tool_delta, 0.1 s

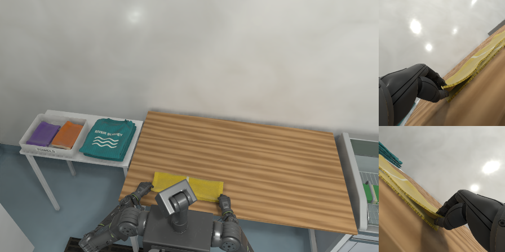R 229 1623 972, -12 72 69, -11 -70 71, 1, tips 12 28 105, 18 42 105, 3 43 106, -10 38 103, -23 40 92. L -178 1624 1040, 40 72 57, -39 69 -61, 1, tips 12 -32 105, 18 -48 106, 3 -43 105, -11 -40 103, -23 -42 92. Base. Camera 1651, 2 72 69, 100 -3 0

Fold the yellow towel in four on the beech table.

R500500499500500500499t501504499i500498500m500500500r500501500l500500500 L500500499500500500499t500500500i500500499m500500500l500500500
